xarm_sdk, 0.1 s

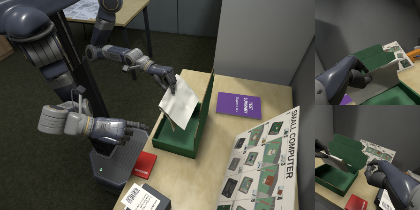R 379 -273 241, 22 44 -87, 96 8 28, 0, tips 33 78 94, 28 109 121, 6 40 64, -10 38 59, -22 37 54. L 437 -24 216, 59 -38 -71, -77 0 -64, 0, tips 16 -39 124, 17 -54 125, 7 -45 63, -10 -43 56, -22 -42 51. Base. Camera 658 -587 786, -32 61 -73, 92 37 -9
right.set_servo_cartesian([379.2, -272.6, 240.7, 162.1, -24.0, 102.2])
right.set_gripper_position(0)
right.move_thumb(33.0, 78.2, 94.2)
right.move_index(28.5, 109.4, 121.0)
right.move_middle(5.6, 40.1, 63.6)
right.move_ring(-10.0, 37.9, 58.9)
right.move_little(-22.0, 37.2, 54.5)
left.set_servo_cartesian([436.7, -23.6, 216.3, -137.9, -16.6, -104.8])
left.set_gripper_position(0)
left.move_thumb(15.7, -39.3, 123.6)
left.move_index(16.9, -53.6, 124.5)
left.move_middle(6.5, -44.9, 62.9)
left.move_ring(-9.7, -42.8, 55.9)
left.move_little(-21.9, -42.0, 50.8)
base.move(0.0, 0.0, 0.0)

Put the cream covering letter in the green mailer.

right.set_servo_cartesian([379.0, -271.2, 241.1, 162.1, -23.9, 102.2])
right.move_index(28.1, 109.6, 121.3)
right.move_ring(-9.7, 37.5, 59.5)
right.move_little(-21.3, 37.3, 54.5)
left.set_servo_cartesian([443.7, -23.3, 205.8, -137.9, -16.7, -104.8])
left.move_thumb(16.4, -49.6, 120.0)
left.move_index(18.5, -43.5, 120.4)
left.move_middle(6.5, -44.9, 62.8)
left.move_ring(-10.2, -42.4, 56.0)
left.move_little(-21.5, -41.9, 51.0)
base.move(0.0, 0.2, 0.0)
